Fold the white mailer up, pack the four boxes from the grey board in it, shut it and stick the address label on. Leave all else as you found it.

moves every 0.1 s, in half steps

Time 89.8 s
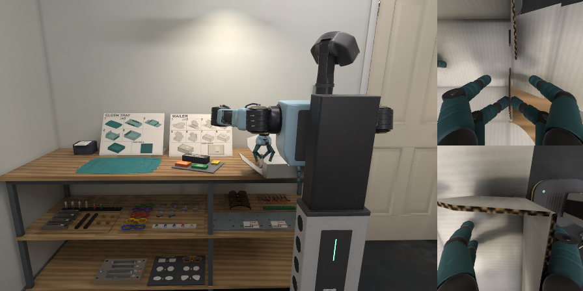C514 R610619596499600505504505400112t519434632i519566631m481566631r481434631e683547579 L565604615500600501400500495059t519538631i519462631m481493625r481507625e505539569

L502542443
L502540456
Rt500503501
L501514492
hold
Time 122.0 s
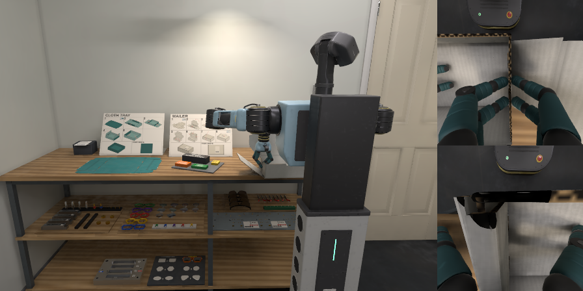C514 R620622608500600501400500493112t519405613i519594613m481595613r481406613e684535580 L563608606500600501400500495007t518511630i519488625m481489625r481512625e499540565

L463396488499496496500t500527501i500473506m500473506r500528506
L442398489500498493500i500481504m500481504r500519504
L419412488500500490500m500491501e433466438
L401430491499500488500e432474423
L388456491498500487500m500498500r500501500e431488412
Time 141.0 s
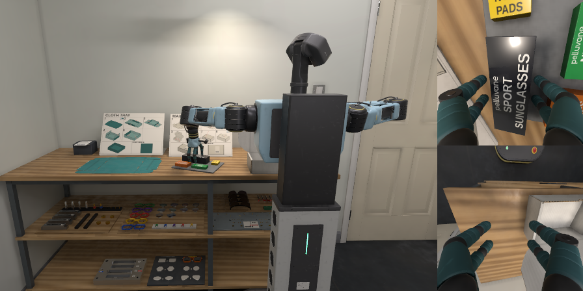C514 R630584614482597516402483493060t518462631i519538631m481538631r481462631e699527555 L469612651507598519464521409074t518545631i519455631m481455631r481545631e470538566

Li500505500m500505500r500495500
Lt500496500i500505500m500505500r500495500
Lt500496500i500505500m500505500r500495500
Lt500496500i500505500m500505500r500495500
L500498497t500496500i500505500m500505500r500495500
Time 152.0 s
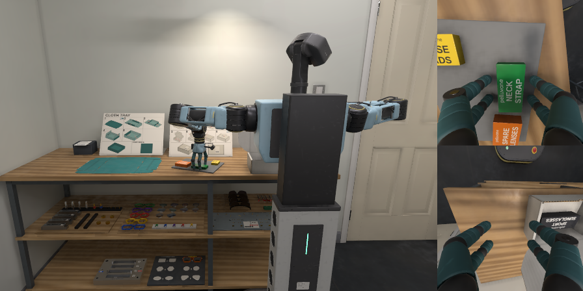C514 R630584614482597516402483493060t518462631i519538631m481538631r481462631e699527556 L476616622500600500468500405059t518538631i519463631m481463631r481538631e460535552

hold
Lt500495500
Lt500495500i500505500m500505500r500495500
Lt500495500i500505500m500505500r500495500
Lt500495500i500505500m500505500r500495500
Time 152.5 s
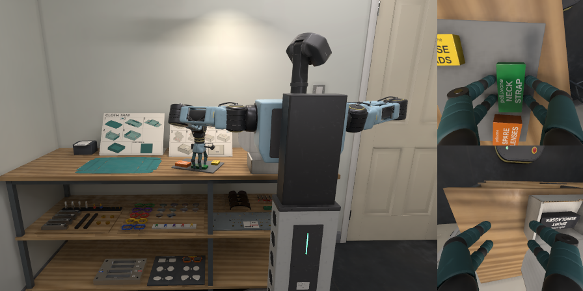C514 R630584614482597516402483493060t518462631i519538631m481538631r481462631e699527556 L476616622500600500468500405044t518530631i519470631m481470631r481530631e460535552

Lt500495500i500505500m500505500r500495500
Lt500495500i500506500m500505500r500495500
Lt500499500i500502500m500502500r500495500
Lt500497499i500505499m500505499r500495499
Lt500493498i500512497m500512497r500489497
Lt500489497i500518495m500518495r500483495
Lt500489497
Li500517495m500517495
hold
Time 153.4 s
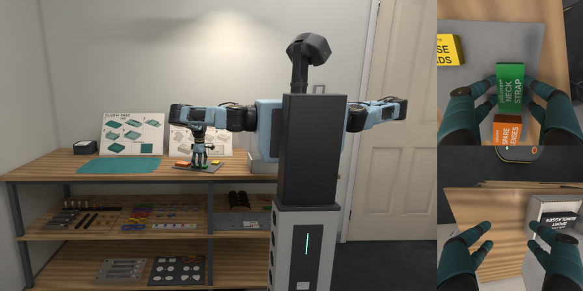C514 R630584614482597516402483493060t518462631i519538631m481538631r481462631e699527556 L476616622500600500468500405036t518526631i519474631m481474631r481526631e460535552

hold
L500496497
L500486497
L502468499e498486497
L506434498e497478492
L516408498500498500500e497472492
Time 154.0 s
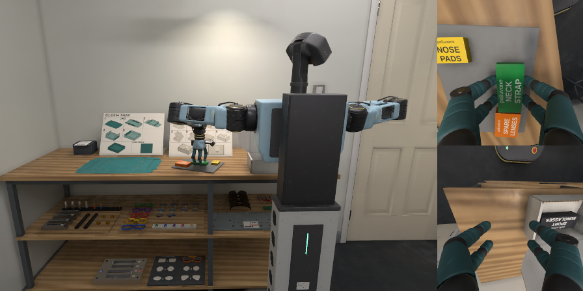C514 R630584614482597516402483493060t518462631i519538631m481538631r481462631e699526556 L477608622500600500468500405036t518526630i519474631m481474631r481526631e459533551

L548412497500494500500e501476502
L582432496500490500500e510480517
L608458494499488498500e520482533
L618474494499486498500
L624482495499486498500
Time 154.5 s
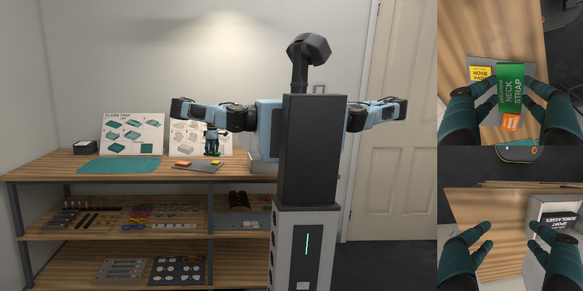C514 R630584614482597516402483493060t518462631i519538631m481538631r481462631e699527556 L497596622500600500476500403036t518526630i519474631m481474631r481526631e461528554

L625486494500486500500
L625488494500486500500
L622488493500486500500e552488559
L622490496499486498500e556488558
L622492499500486497500e564488559
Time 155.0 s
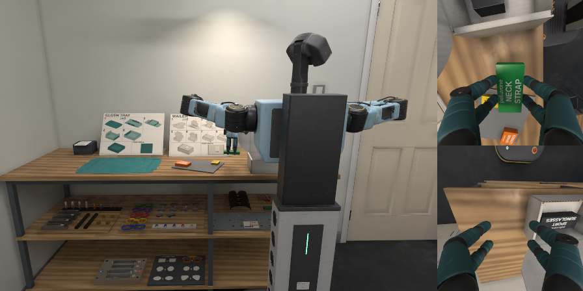C514 R630584614482597516402483493060t518462631i519538631m481538631r481462631e699527556 L525594622499600500487500401036t518526630i519474631m481474631r481526631e471526567

L624494502500486497500e572492559
L624496505502486499500e582494559
L624498505502486499500
L622498506502486499500
L622498506500486497500
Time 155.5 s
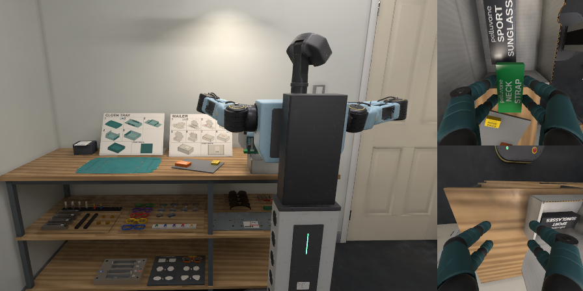C514 R630584614482597516402483493060t518462631i519538631m481538631r481462631e699527556 L553594624499600500499500400036t518526630i519474631m481474631r481526631e489524580

L615498507500488497500
L580500503502492499500
L538500501
hold
hold
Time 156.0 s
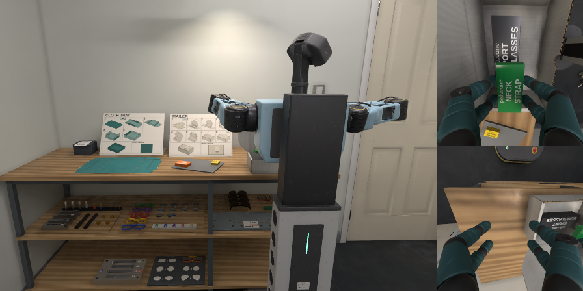C514 R630584614482597516402483493060t518462631i519538631m481538631r481462631e699527556 L566594625499600500503500400036t518526630i519474631m481474631r481526631e502526585

hold
hold
hold
L499526498e507506502
L498550497
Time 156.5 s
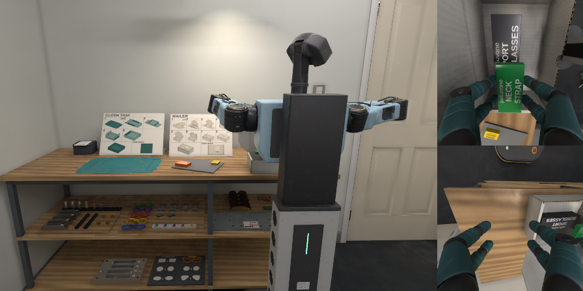C514 R630584614482597516402483493060t518462631i519538631m481538631r481462631e699527555 L566596625499600500503500400036t518526630i519474631m481474631r481526631e502526585

L498562497
L498556497
L498544497
L498532497
L498518497
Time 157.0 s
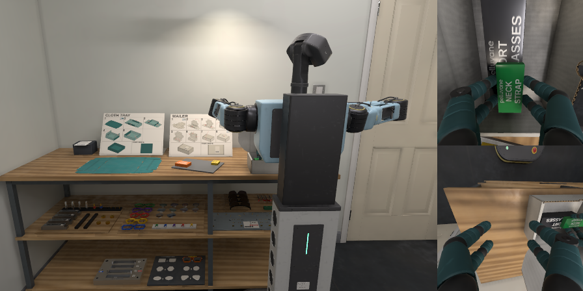C514 R630584614482597516402483493060t518462631i519538631m481538631r481462631e699527555 L566607625499600500503500400036t518526630i519474631m481474631r481526631e503531586

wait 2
Lt500493499i500513497m500513497r500488497
Lt500498499i500504499m500504499r500496499
Lt500501500i500499500m500499500r500501500
Lt500503500i500497500m500497500r500503500
Lt500505500i500495500m500495500r500505500
Lt500517500i500482500m500482500r500517500
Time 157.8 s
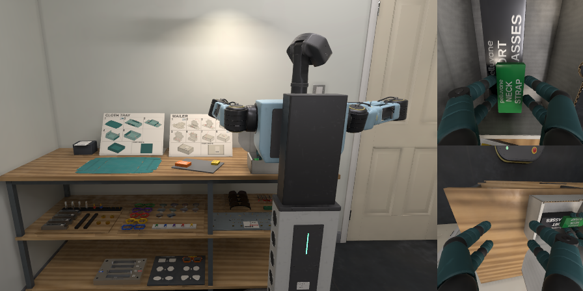C514 R630584614482597516402483493060t518462631i519538631m481538631r481462631e699527555 L566607625500600500503500400043t518530631i519471631m481470631r481530631e503532586

Lt500517500i500478499r500517500
Lt500512500i500477499m500482499r500513500
Li500487499m500492499
Li500499500m500498500
L499496498i500505500m500502500
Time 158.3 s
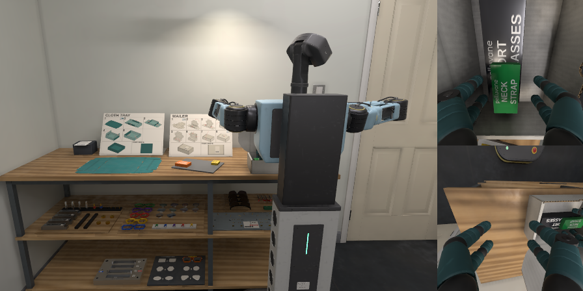C514 R630584614482597516402483493060t518462631i519538631m481538631r481462631e699527555 L566608625500600500503500400079t518545631i519450631m481453631r481545631e503532586

L499484498i500506501
L496466498
L478442497500502500500
L456428495500504500500i500501500e459460486
L422440493502508499500
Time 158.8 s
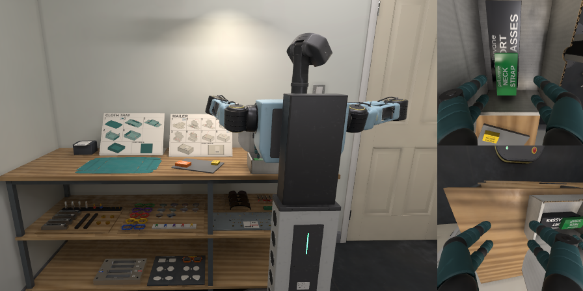C514 R630584614482597516402482493060t518462631i519538631m481538631r481462631e699527555 L561597625500600501502501400074t518545631i519455631m481455631r481545631e499528584

L394466489502510499500
L377488489502512499500
L372496489500514500500
L373498490500514500500e415498444
L372500493501514502500
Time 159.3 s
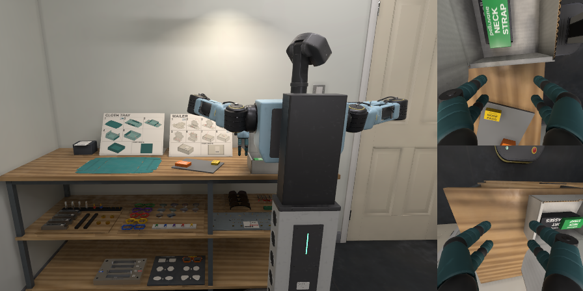C514 R630584614482597516402483493060t518462631i519538631m481538631r481462631e699527555 L535594623501600502492503400073t518545631i519455631m481455631r481545631e478525573

L372500499501514502500
L372500506501514502500
L371498511501514502500
L374498515501514502500
L373498517501512502500e466502455
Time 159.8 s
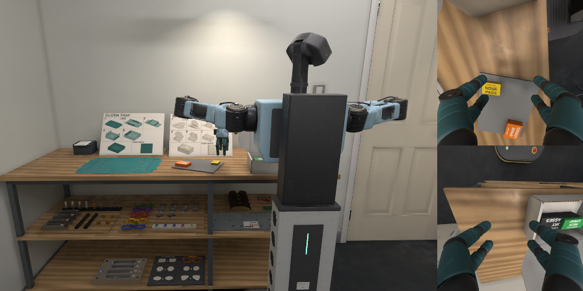C514 R630584614482597516402483493060t518462631i519538631m481538631r481462631e699527555 L506594624502600504481504402073t518545631i519455631m481455631r481545631e465527559

L376498518503512500500
L374498519503514500500
L376498518503514500500
L374498519501514502500
L376498518501512502500
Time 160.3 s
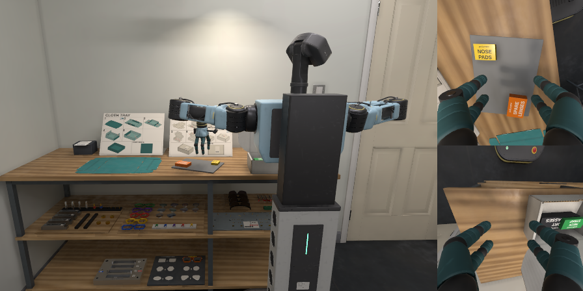C514 R630584614482597516402483493060t518462631i519538631m481538631r481462631e699527555 L478594629503600505470505405073t518545631i519455631m481455631r481545631e460529552

L376498518504512502500
L379504518504512502500e504500505
L392522516504512502500
L412540513502510503500
L446536508
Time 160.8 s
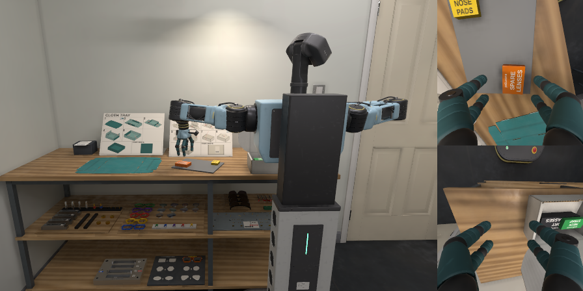C514 R630584614482597516402483493060t518462631i519538631m481538631r481462631e699527555 L455598632504600506462507408073t518545631i519455631m481455631r481545631e460530553

L475520504501502502500
hold
hold
hold
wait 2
L503498498
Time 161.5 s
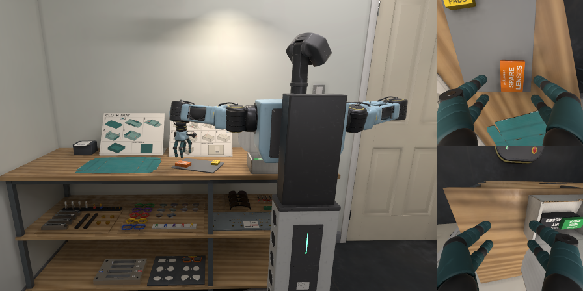C514 R630584614482597516402483493060t518462631i519538631m481538631r481462631e699527555 L452600632503600506462507408073t518545631i519455631m481455631r481545631e461531554

hold
L503498498
hold
hold
L499540498
L497580500
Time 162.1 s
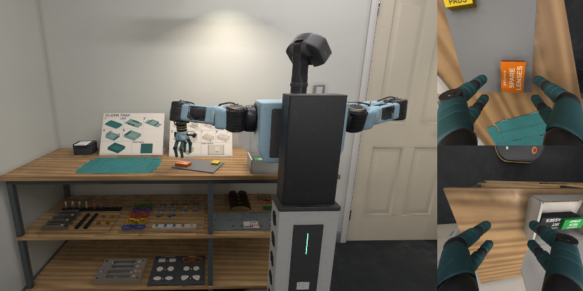C514 R630584614482597516402483493060t518462631i519538631m481538631r481462631e699527556 L452602633503600506462507408073t518545631i519455631m481455631r481545631e461532554

L497588500
L499568498
L500536497
hold
hold
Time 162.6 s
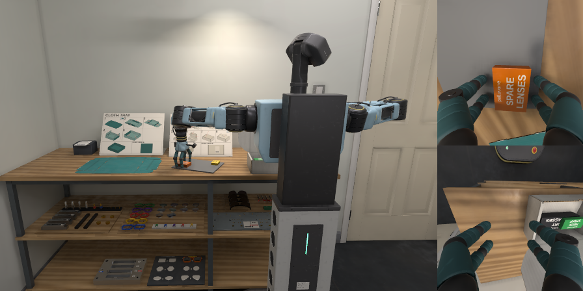C514 R630584614482597516402483493060t518462631i519538631m481538631r481462631e699527555 L451615633503600506462507408073t518545631i519455631m481455631r481545631e463537557

hold
hold
Lt500494500i500505500m500506500r500495500
hold
Lt500494500i500505500
Lt500494500i500505500m500505500r500495500
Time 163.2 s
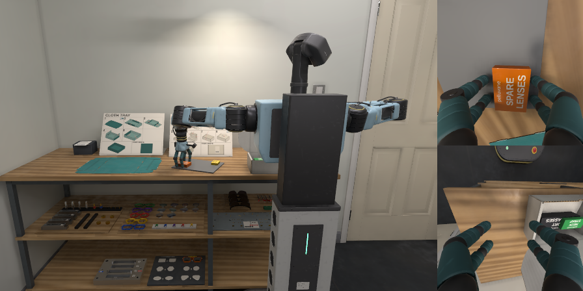C514 R630584614482597516402483493060t518462631i519538631m481538631r481462631e699527556 L451615633503600506462507408064t518540631i519459631m481460631r481542631e463537557

Lt500495500i500505500m500505500r500495500
Lt500495500i500505500m500505500r500495500
Lt500495500i500505500m500505500r500495500
Lt500495500i500505500m500505500r500495500
Lt500500501i500501500m500505500r500495500
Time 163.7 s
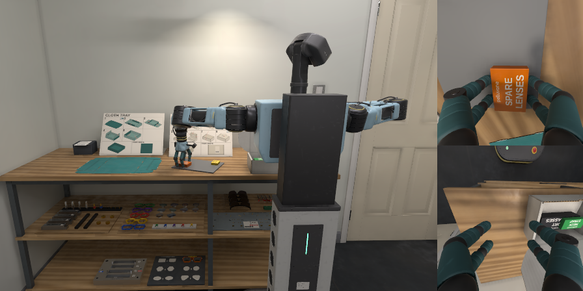C514 R630584614482597516402483493060t518462631i519538631m481538631r481462631e699527555 L451616633503600506462507408054t518534631i519464631m481465631r481536631e463537557

Lt500501500m500499500r500495500
Lt500497500i500504500m500503500r500497500
Lt500492499i500511499m500510499r500491499
Lt500488498i500518497m500518497r500484497
Lt500488497i500519496m500519496r500482496
hold
Lt500489498m500517497
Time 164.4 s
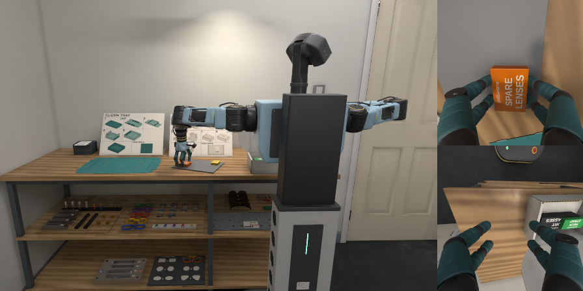C514 R630584614482597516402483493060t518462631i519538631m481538631r481462631e699527555 L451616633503600506462507408050t518532631i519466631m481467631r481533631e463537557

Li500517497
hold
L500496497
L500486497
L503468498
L508434497
Re498500501 L519406496e488462484
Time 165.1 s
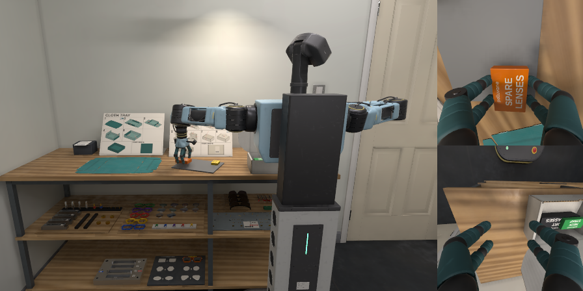C514 R630584614482597516402483493060t518462631i519538631m481538631r481462631e699527555 L452610633503600506462507408050t518532631i519466631m481467631r481533631e462535555

L550410490500496500500
L585432484500492500500
L612460479500490500500
L622478476499488498500
L625488477499488498500
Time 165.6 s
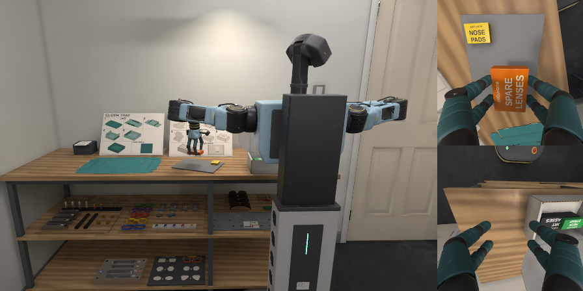C514 R630584614482597516402483493060t518462631i519538631m481538631r481462631e699527555 L473597629502600507468507406050t518532631i519466631m481467631r481533631e459530550

L628490477499488498500e509486516
L628490477499490498500
L628490477499490498500
L626492475499490498500
L626492475499488498500
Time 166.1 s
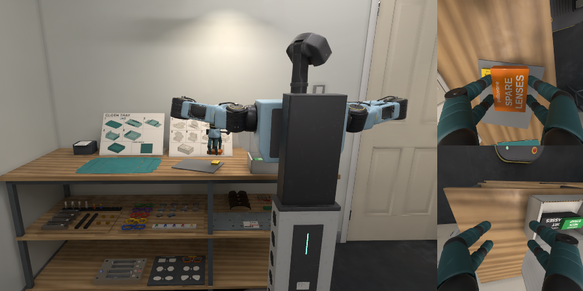C514 R630584614482597516402483493060t518462631i519538631m481538631r481462631e699526556 L501595625501600507476507403050t518532631i519466631m481467631r481533631e462527555

L626492475499488498500
L628492477499488498500e540488550
L627492483500490497500e549486556
L628494487500490497500e561484562
L628496494499490498500
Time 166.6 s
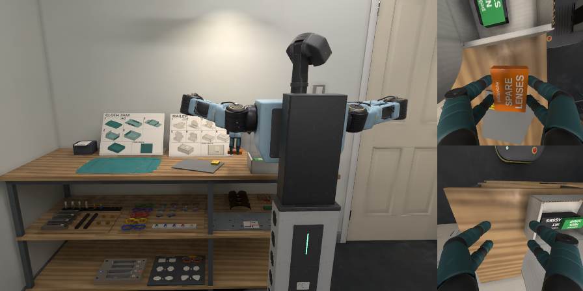C514 R630584614482597516402483493060t518462631i519538631m481538631r481462631e699526556 L529593622501600507485507401050t518532631i519466631m481467631r481533631e471525567

L627498500500488500500
L627498503502488499500
L625498504502488499500
L625498507502490499500e600498550
L625498507500490497500e605500544
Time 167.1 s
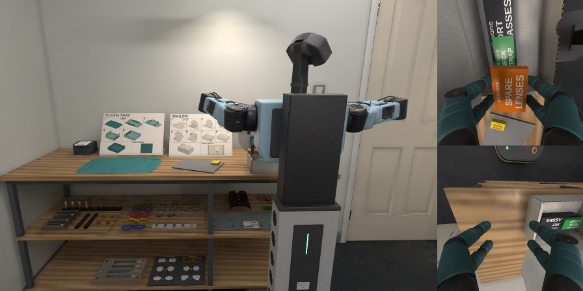C514 R630584614482597516402483493060t518462631i519538631m481538631r481462631e699526556 L555593624499600506493506400050t518532631i519466631m481467631r481533631e491524581

L626500505502488499500e609504536
L626500505502488499500e613508528
L626498508502488499500e620510520
L618498507503490498500e617514513
L581498502e581508504
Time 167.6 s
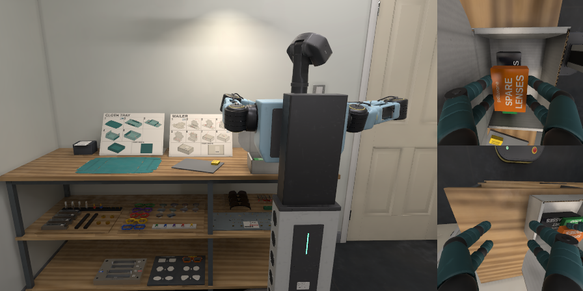C514 R630584614482597516402483493060t518462631i519538631m481538631r481462631e699526556 L584593626499600506502506400050t518532631i519466631m481467631r481533631e517525587

hold
L507498500
L497498500500500497500
hold
hold
